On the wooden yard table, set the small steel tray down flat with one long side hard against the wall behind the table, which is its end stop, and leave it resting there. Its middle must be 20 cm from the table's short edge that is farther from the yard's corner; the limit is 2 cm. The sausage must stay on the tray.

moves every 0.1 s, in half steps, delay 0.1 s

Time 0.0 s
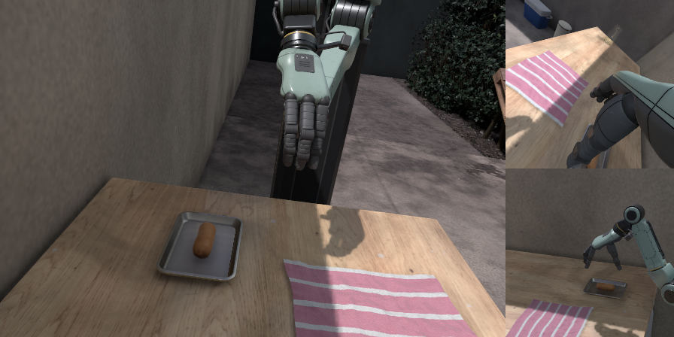C526 R530563410500600500506500400115t519487648i527625649m505626650r484626645e545574487

hold
R498500499500506500500t500503501i500496501m500496500r500496500
R496502499499516502500t500507501i500493501m500493500r500493500
R494504498499524502500t500510501i500490501m500490500r500490500
R490506497499530502500t500511500i500490500m500489500r500490500
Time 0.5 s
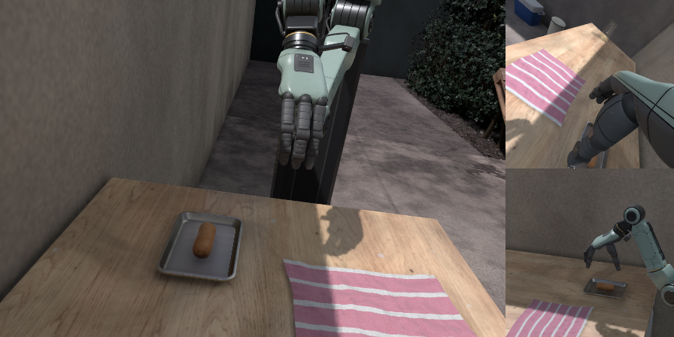C526 R529563410500600500495500400105t520494649i527617650m505619650r484619645e547575487

R484510495499534502500t500510500i500490500m500489500r500489500
R480516493498536503500t500511500i500490500m500489500r500489500
R478522493498538503500t500511500i500490500m500489500r500489500
R478526493498536503500t500511500i500490500m500489500r500489500
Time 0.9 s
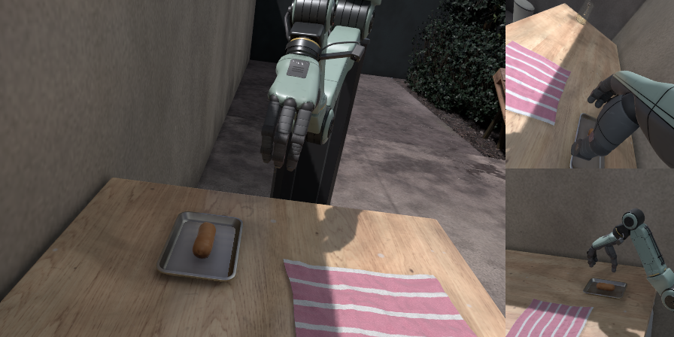C526 R525567409498600499467498406078t520508649i527604650m505605650r484605645e550578488

R479530492498536503500t500511500i500490500m500489500r500489500
R477534491498536503500t500510500i500490500m500489500r500489500
R478538493498536503500t500510500i500490500m500489500r500489500
R478540493498536503500t500509500i500489500m500489500r500489500
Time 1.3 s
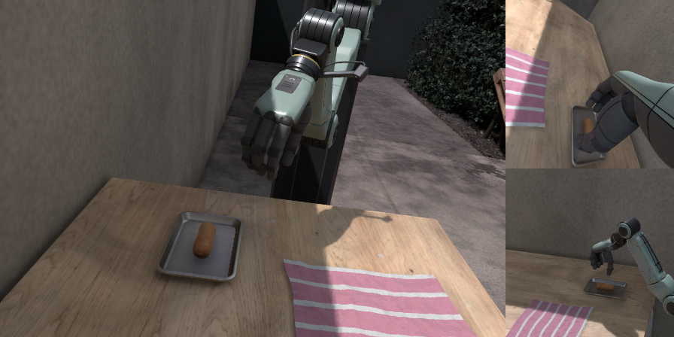C526 R519574407496600498442496419052t520520649i527592650m505591650r484591645e554582490

R479546492499534502500t500509500i500494500m500495500r500495500
R477548491499534502500t500503500i500493500m500495500r500495500
R477548491498536503500t500503500m500497500r500497500
R479548492498536503500t500500499m500499500
